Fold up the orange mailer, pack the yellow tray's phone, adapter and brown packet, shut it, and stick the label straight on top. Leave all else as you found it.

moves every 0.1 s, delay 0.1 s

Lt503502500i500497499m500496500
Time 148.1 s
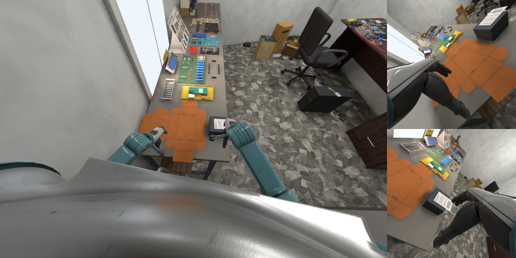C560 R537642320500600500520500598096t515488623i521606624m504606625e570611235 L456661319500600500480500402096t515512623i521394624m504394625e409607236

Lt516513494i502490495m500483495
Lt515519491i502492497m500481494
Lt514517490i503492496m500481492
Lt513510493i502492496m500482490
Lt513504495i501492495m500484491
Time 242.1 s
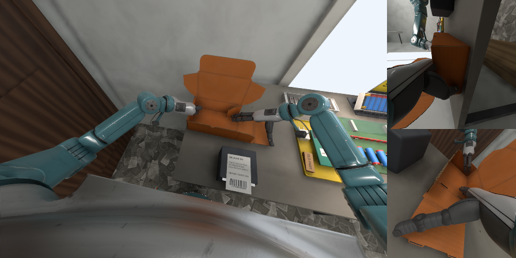C560 R568629322500600500408500539096t580471593i527645596m504652603e605589247 L498623345531570565406513530004t518460623i521441624m505440625e408597277

R521502501t501500499i500501498m502501499
R527499495500499500500i500501498m501502497
R534495482501502502500m499501498
R536492469501503503500t501500499i500502498m499501498
R532492461501503502500i500502498m499501499
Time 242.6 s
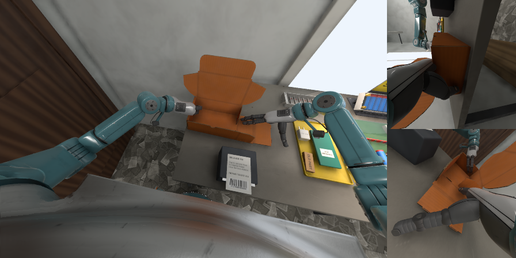C560 R581629319498600500405498532096t582472592i527643598m506653602e610586244 L498623345531570565406513530004t518460623i521441624m505440625e408597277

R521494456500502501500m499500500
R505497451499501499500t501500499i500501498
R491499451498500498500
R481500455498500498500
R472499469498500498500t501500499i500502498
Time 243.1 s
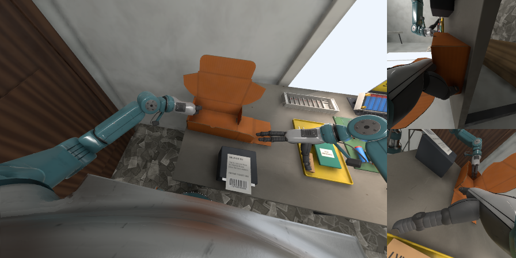C560 R588626295498600501406498535096t583472591i527643598m504653602e620580220 L498623345531570565406513530004t517460623i521441624m505440625e408597277

R460499491499500499500i500502498
R464499509
R485499513500499500500t501500499i500501498
R506500514500497500500
R515500516500496501500
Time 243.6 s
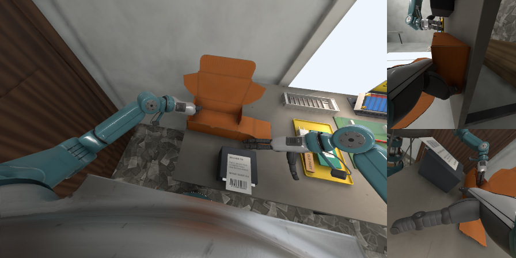C560 R574625290500600500406500535096t584472590i527644597m504653602e620582218 L498623345531570565406513530004t518460623i521441624m505440625e408597277

R514500523500496501500t501500499i500501498
R510501530500496500500m500499501
R505502535500495499500i500502498m498499502
R497503537500494500500t501500500i500502498m496499502
R488504535500494500500m496499501
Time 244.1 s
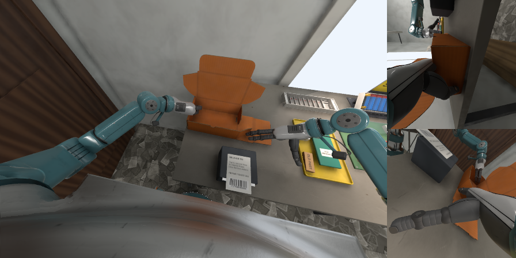C560 R579625303500600500404500527096t585472589i527642599m506652603e616584231 L498623345530570565406513530004t518460623i521441624m505440625e408597277

R479504531500493500500t501501500i500501498m496502498
R474504524500492499500t502501498i500501498m497502497
R473503517500490499500t502501498m499502497
R475503511500489500500t501501499i500499500m501501498
R480503508500489500500t501500499i500499501m504502497
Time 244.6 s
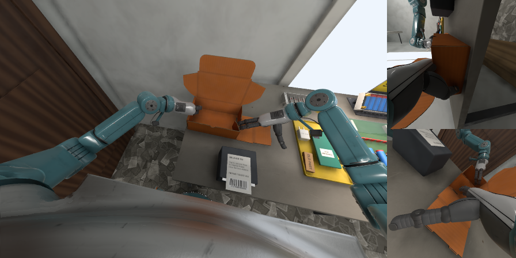C560 R569627316500600500401500512096t588474588i527644596m502652603e606586249 L498623345530570565406513530004t518460623i521441624m505440625e408597277

R484503504500491500500t501499499i500499502m503501500
R488502502500493500500i500499502m501500501
R491503499500495500500t501500499i501499501
R494503499t502500498i501501499m499501498
R499503500500500500500t502501498i502502498m500501498
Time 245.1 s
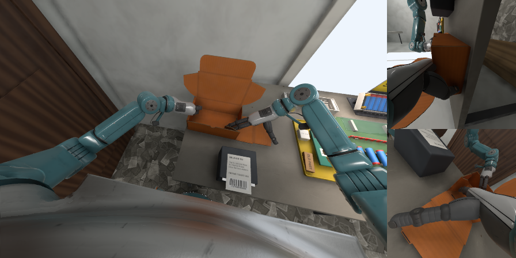C560 R561628318500600500400500497096t590475588i526642599m505654602e601587255 L498623345531570565406513530004t517460623i521441624m505440625e408597277

R506504502500503500500i502502497m500500499
R514504501500507500500t501500498i502501498m500499501
R520504497500512500500i502501498
R524503492500514500500t501499499i501501499m500499502
R530501487500513500500t501499499i499500501m500500501
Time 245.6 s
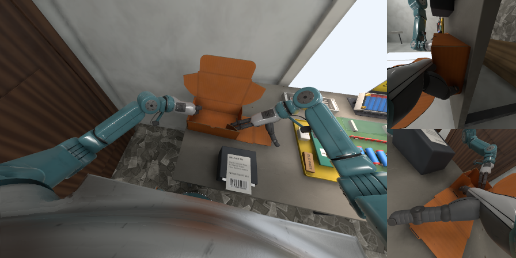C560 R565630318500600500400500506096t592476585i528644596m504654601e604587251 L498623345531570565406513530004t517460623i521441624m505440625e408597277

R534496481500511501500
R536489474501511505500t500498498m500501499
R537481471502511509500t502499497i500501498m500501498
R538474475505512513500i500501498
R536470482507514516500t501499498m500502498
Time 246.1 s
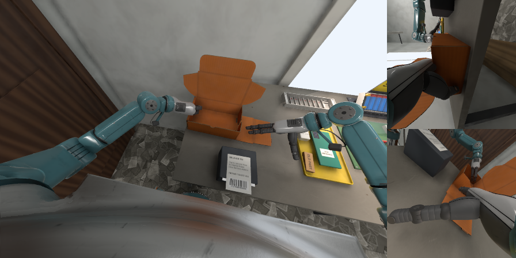C560 R583625306493600502404493528096t594477585i527644597m504654601e616585232 L498623345531570565406513530004t518460623i521441624m505440625e408597277

R531469490508515518500t501498496i499499501m500502498
R528469496509514520500t502498496
R527469499510514520500m500501498
R522475500508512517500
R511487500504507509500t502498495m500502498
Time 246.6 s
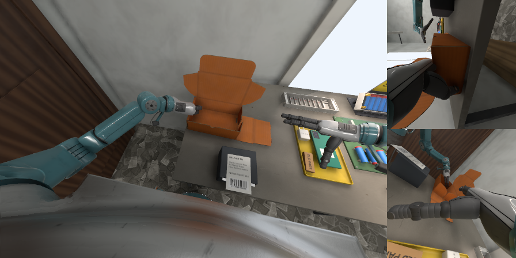C560 R598608302464591523422458547096t598480582i526644596m504654601e620581214 L498623345531570565406513530004t518460623i521441624m505440625e408597277

R503497501t503499494m500502498
Rt503499494
Rm500501498
Rt491498511i498488512m500488512 Lt501476489i499515494m500507497
R500499501500500501500t462500535i495450529m500444524 L499509500t502473487i499517493m500508496
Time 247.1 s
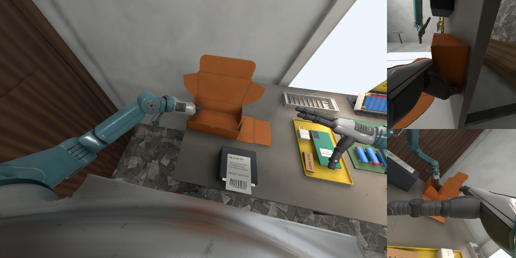C560 R601604302459587528429450550096t601480576i526644596m504655601e620582212 L498623345531570565406513530004t518460623i521441624m505440625e408597277

R500498500501501502500t430512545i495452526m500443520 L499507500t502472486i499518492m500510496
R500497499502501502500t426521534 L499506500504501498500
R500497499502501502500i499485503 L498506500504500496500
R500496499502501502500t479514503m500496500 L497507500502500493500
R500496499501501502500t495509499m500495500 L497507500501501491500
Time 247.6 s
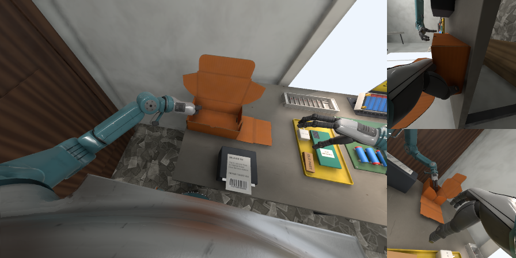C560 R601603301457585531431447549084t521495625i521593625m505595625e619582211 L498622345532569565406515530004t518459623i523441624m504440625e408597276

R499497498501501502500t499499500i500498500m500498500 L497507501501501490500
R499497498502501503500t500508501i500491500m500494500 L497507501501500489500
R500496499502501503500t500502500i500499500m500498500 L497507500501500488500
R500498500502501503500t500499499i500502500 L497507500501500488500
R495506503504501505500t500497499 L498507500501500490500
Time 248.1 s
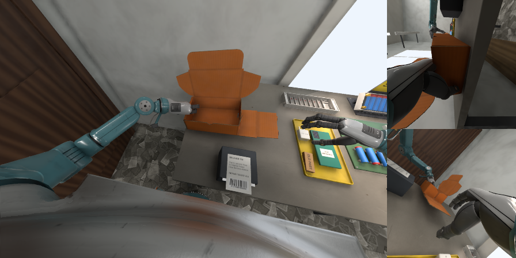C560 R601601300454582534435442549067t515505626i521585626m505589625e618583209 L496623346544565562410533529004t518459623i523441624m504440625e406597273

R491515507507501509500i500501500 L499507500501500491500
R489520511508501511500t500511500i500492500m500496500 L500506500502500494500
R488521512508501511500t500499500i500501500m499500500 L501506500503499496500
R488521511509501511500t500502500i500499500m500499500
R488521510509501511500t500497499i500505500m500502500
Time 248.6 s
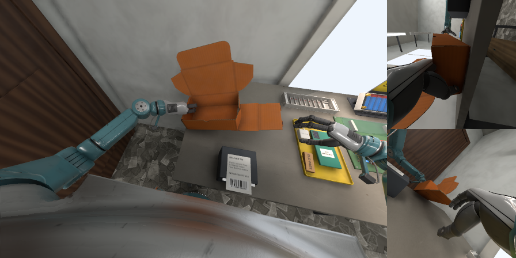C560 R596607304443569544445428543064t515507625i521585626m504587625e610593212 L496623346552561560415545528004t518459623i523441624m504440625e407600270

R492514508505500507500
hold
R500501501500500500500
hold
hold
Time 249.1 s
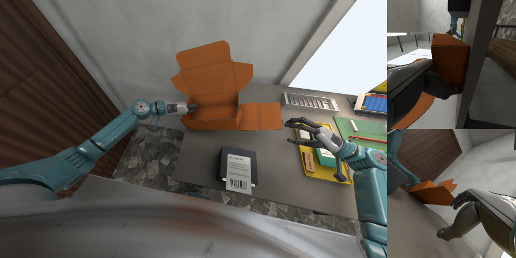C560 R592612307436559549454419536070t515504624i521589626m504589625e604598216 L495623346552561560415545528004t518459623i523441624m504440625e407600270

R490500509
R479501517
R474501521500499500500e494505511
R476499519
R483494513
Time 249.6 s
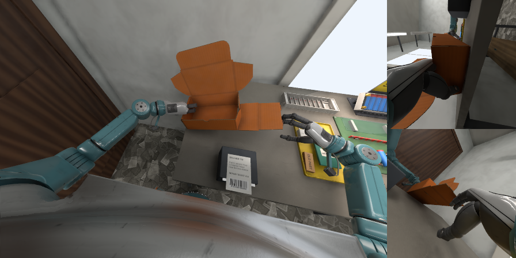C560 R585612313436559549453419536070t515504624i521589626m504589625e602600219 L496623346552561560415545528004t518459623i523441624m504440625e407600270

R491489506
R498492502500499499500 L503505499505500504500
R501499501499498499500 L505505498506500509500
R500504503498498498500 L506505498506500512500
R498506504497498497500 L506505498506499513500
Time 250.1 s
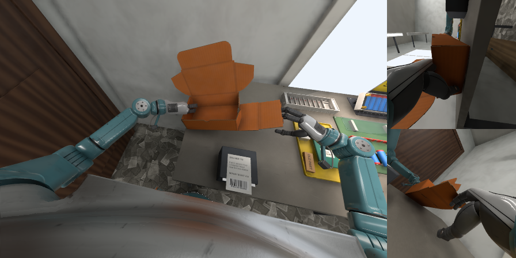C560 R580609316436560548452420536070t515504624i521589626m504589625e602600221 L496623346549562561413540529004t518459623i523441624m504441625e406598272

R495505505497498496500 L506505498507499513500
R493504505497497496500 L506506498507500512500
R490502506497496495500m499501500 L505506498506500511500
R488500508497495495500 L504507498506499510500
R483492511499492494500
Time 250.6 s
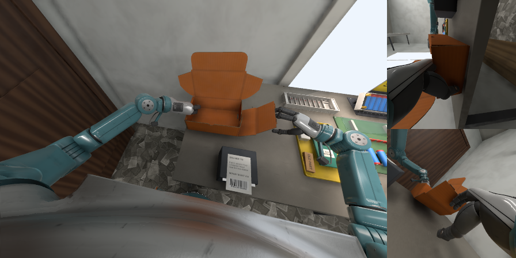C560 R577612318438566541445425537070t515504624i521589626m504589625e603598225 L497622345535568564407518531004t518459623i523441624m504441624e405595277

R479484513500488493500m500502500 L502509499
R477482515501486493500
R476485515502487493500
R476489515502487493500
R476492514502488493500i500501499
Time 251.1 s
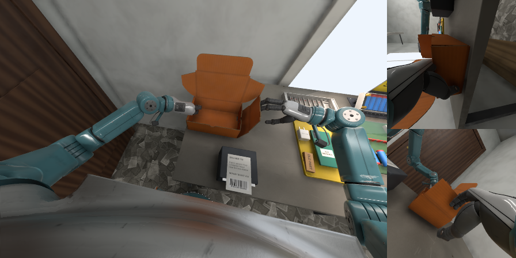C560 R567605324439574529430433524070t515504624i521589626m504590625e604594238 L498622345531569565406514531004t518460623i523442624m504441625e406595278

R477496514503491493500m500499500
R477501512503495494500
R479505510504498496500i500502500
R480509509505500498500
R481513508505500499500i500503500
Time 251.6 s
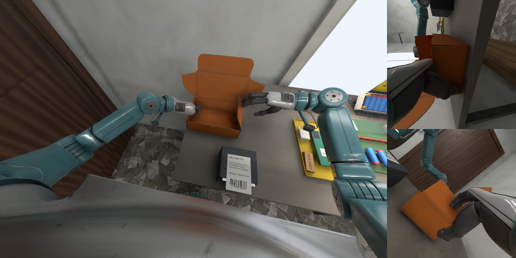C560 R555604330444579525420440510069t515504624i521588625m504590625e600592250 L498622345531569565406513531004t518460623i523442624m504441625e406595278

R483517506504500499500
R487519504i500503500
R491520502
R495514502
hold
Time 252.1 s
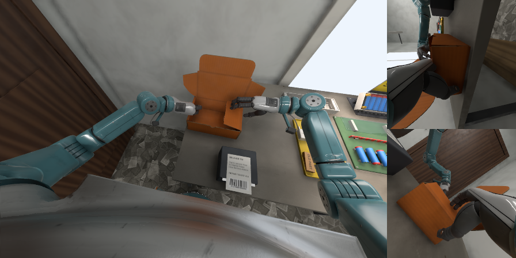C560 R547612332445578530420441506071t515504624i521591625m504589625e594595250 L498622345530569566405513530004t518460623i523442624m504441625e407595278

Ri500499500
hold
Ri500498501
R500500501500500500500t500506500m500496500
R498499502501499503500i500499500m500495500
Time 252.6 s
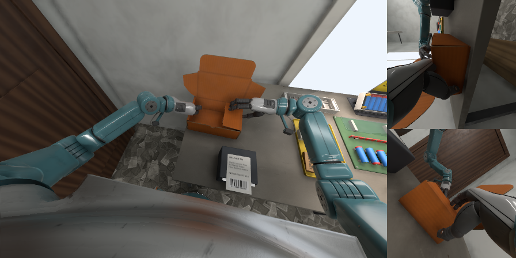C560 R547613333445578530420441506071t515504624i521591625m504589625e594595251 L498622345530569566405513530004t518460623i523442624m504441625e407595278

R497500502502499505500t500506500i500501500m500495500
R495506503t500505500m501500500
R495511502501500499500t499500500i501500500m501500500
R494512502500501494500t500507500i500494500m500498500e502499498
R494512502499502489500
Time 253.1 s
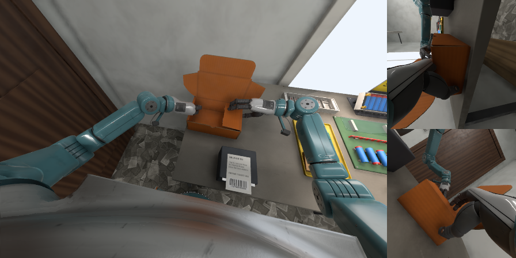C560 R546614333442575531422437504064t515509624i521592626m504586625e592596251 L498622345530569566405513530004t518460623i523442624m504441625e407595278

R495511501498503485500t502508500i500496500
R496511501498504483500
R496509500498505483500
R497508500498505483500
R498508500498504485500t502506500i500496500m500496500
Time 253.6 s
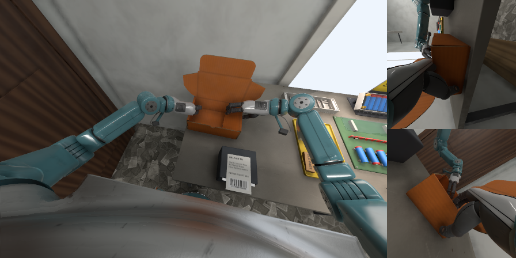C560 R545619333465588532409460511057t515513624i521587625m504584625e596594250 L498622345530569566405513530004t518460623i523442624m504441625e407595278

R500507500498504486500i500495500
R502506500498504487500t501505500m500496500
R502504500499503488500t500505500i500496500m500496500
R503504500499503490500t499504500i500496500
R504504500500503491500t499504500i500496500m500496500
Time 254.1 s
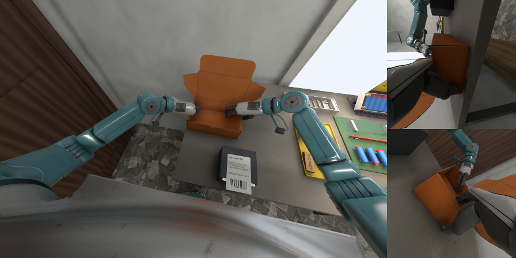C560 R546622333490594531403484518047t516519624i521583625m504580625e598592251 L498622345530569566405513530004t518460623i523442624m504441625e407595278

R504502500500502492500t500504500i500496500m500496500
R503501501500501495500i500496500
R501501501500501498500t500503500i500496500m500496500
Rt500503499i500496499m500496499
Rt500504499i500495499m500495499
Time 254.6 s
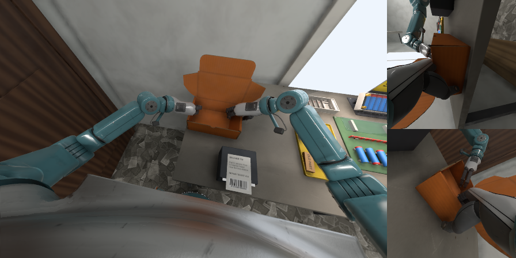C560 R548623333501595532402494521038t516524624i521579625m504576625e599591252 L498622345530569566405513530004t518460623i523442624m504441625e407595278

R501501501t500505499i500495500m500495499
R500500501t500505499 L500501501500500500500
Rt500505499i500495499m500496499
Rt500506499i500494499m500495499
Rt501507498
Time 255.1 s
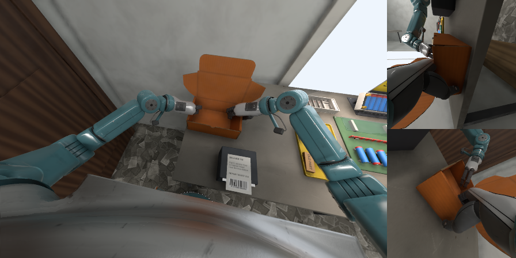C560 R548623332502595531403495522029t516529623i521574625m504572625e599591251 L498622345530571564405513530004t518460623i523442624m504441625e407595278

Rt501509498i499495500m500496500
R500501500t501511498i499495500m500496500 L500504499502500500500t502469483i497519491m500510495
R500501499500500499500t501512497i500494499m500495499 L500508498505501500500i497520491
R501501499501500498500t501513496i500493498m500494498 L499509498505501500500
R501502499t501515496i500491498m500493498 L499510499504501500500
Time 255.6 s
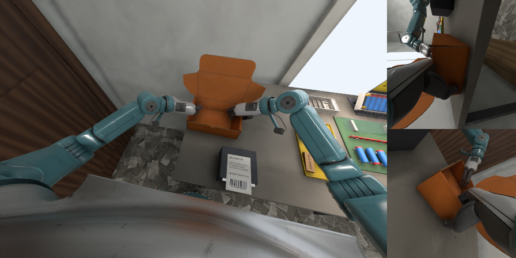C560 R548623332502595532402495522024t515530623i521571625m504569625e599591251 L498622345530569566406513530004t517460623i518442624m504441625e407595277

R502503500501500499500t501516495
R503502501501500499500i500491498
R503502501501500499500t501516495i500489498m501492498
R503501500t501517495
R503501500t501517494i499488497
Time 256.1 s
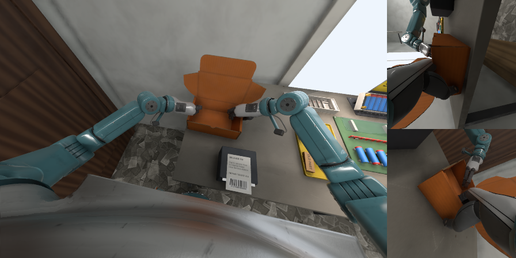C560 R549624332503594534402496521022t516533623i521570625m504568625e600591250 L498622345530570565405513530004t516460623i517442624m503440625e407595278

Rt501518493i499486496m500490497
R503501501500501499500
Rt502519493i500485496
R502501501t502519493m500490497
Rt502521492i500486496m500490497
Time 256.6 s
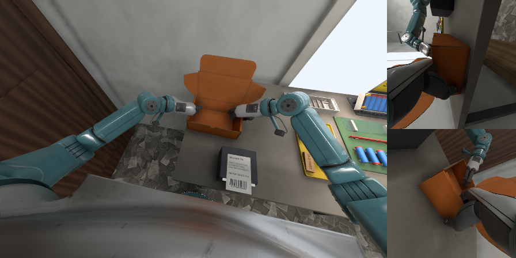C560 R549623332504594534402496522017t516535623i521568624m504566625e600591250 L498622345530570565406513530004t516459623i517442624m503440625e407595278

Rt502521491i499486496m500490497
Rt502522491i499487496
Rt503523490i499488496m501491497
Rt503523490i500489497
Ri500489497m501492498
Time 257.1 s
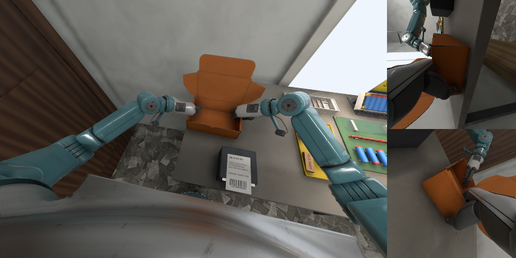C560 R550624332505594534403497522004t515541621i521560623m504560623e600591250 L498622345530570565405513530004t516460623i517442624m503441624e407595278

R497500499506500500500t503520491i500491497
R498501496513500500500t503515494i499494498m500494498
R498501495515499501500t502512496i499497499m500496499
R498501497513498501500t502509497i500499500m500497499
R498501499512498501500t502508498
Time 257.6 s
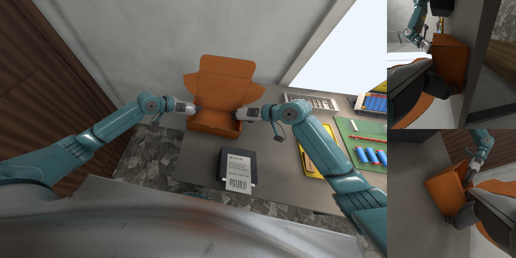C560 R550624331505588547403494521005t515540622i521560623m504560625e602593244 L498622345530570565406513530004t516460623i517442624m503440624e407595278

R498501500511498501500t502507498i500499500m500497498
R499502499512497500500t502507498i500501500
R499502499515497499500t502508498i500498500m500496499
R499503499515497499500i500498500
R499507499513497499500t499508497i500497499
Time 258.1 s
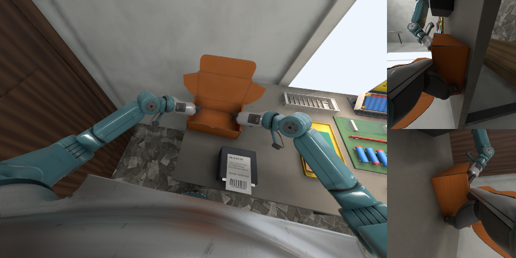C560 R550623332502576565402489516006t517539623i521561624m504560624e604595235 L498622345530569565405513530004t516460623i517442624m503440624e407595278

R499512498509498499500i500499499m500498499
R500517498t497509497m500498499
R500517497
R499517497t497508497
R499516497 L499509500
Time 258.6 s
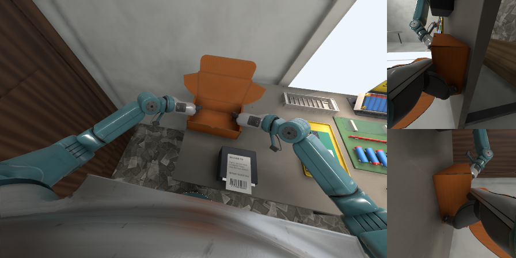C560 R550623333501571571402487515006t519538624i521559623m504559625e604596233 L498623345530570565405513530004t516460623i517442624m503440625e407595278

hold
hold
R499509497t498511497i500498500m500497499 L499505500t503470484i503519491
R499503497t499519493i499493498m500494498 L499502500t503472486i503518493m501509496
R499502499507495498500t500522491i499490497m500493497 L498502499506500499500t503474487i503517493m501508496
R498503502507494499500t500523490i499489496m500492496 L496503498505498499500t503475488i502516493
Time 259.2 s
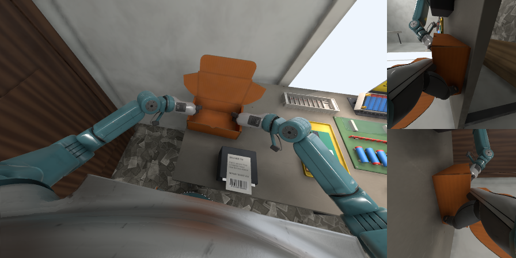C560 R550622332502571570402488515005t518538624i521559624m504559625e604596233 L498622345530570565405512530004t516459623i518441624m503440625e407595278

R497504504505494499500 L495504498504497499500t502476489i501516494
R497504505505494500500 L495504499503497499500t502477489i500515494m501508497
R498505504 L497504500503498499500
Lt501478490
L499505501
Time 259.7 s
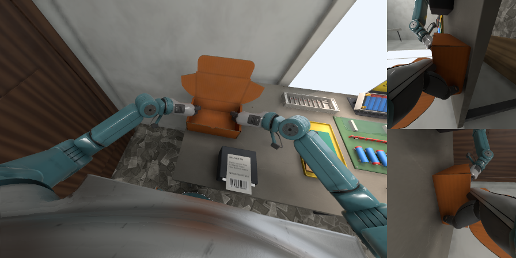C560 R549622334498570572401488509004t519538624i520557623m504558624e605595235 L496622344527568569404512526004t517459623i520441625m504440625e406596275

R500505502 L499505502502500500500
hold
hold
B501496500
B502484500
